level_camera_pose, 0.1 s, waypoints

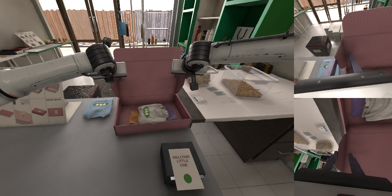R 183 237 527, 12 60 79, -99 0 15, 46. L -168 241 500, -16 61 78, 98 0 20, 44. Base. Head -6 36. Camera 1248, 0 59 81, 100 0 0
R546559382512560579401500515046 L458560375484561578598500520044 B500500500 E500500

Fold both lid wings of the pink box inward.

R546553373513560579401500516048 L458561375483561578598500521044 E501503
